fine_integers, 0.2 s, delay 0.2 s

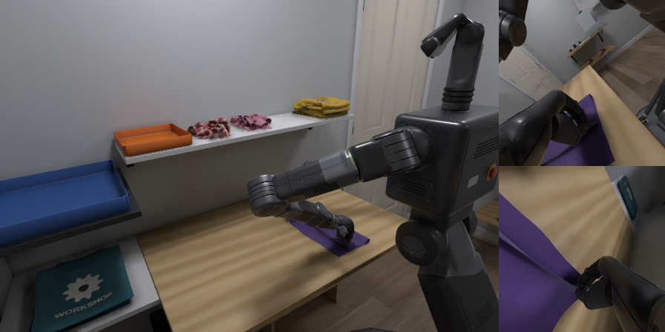R 538 89 823, 29 -22 -93, 0 97 -22, 0, tips 15 42 123, 21 53 125, 4 53 125, -12 48 122, -28 49 109. L 244 65 822, 0 -27 -96, 1 96 -27, 0, tips 15 -42 122, 20 -56 125, 4 -56 124, -12 -53 121, -27 -54 109. Base. Camera -360 841 1493, 81 -47 -35, -52 -85 -5
53788,8908,82349,-478,28289,-3224,0,1509,4210,12305,2149,5317,12524,431,5268,12477,-1221,4753,12185,-2790,4936,10911,24381,6510,82153,80,31095,-4314,0,1468,-4240,12183,2024,-5586,12473,422,-5605,12404,-1211,-5264,12137,-2747,-5421,10903,0,0,0

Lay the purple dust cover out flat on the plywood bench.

53909,10365,81547,-497,28289,-3433,0,1599,4751,12148,2019,4864,12332,442,5125,12408,-1221,4748,12186,-2788,4932,10911,24312,7625,81451,60,31134,-4420,0,1712,-5206,11803,1989,-4786,12169,437,-5481,12302,-1210,-5294,12130,-2743,-5417,10904,17,12,0
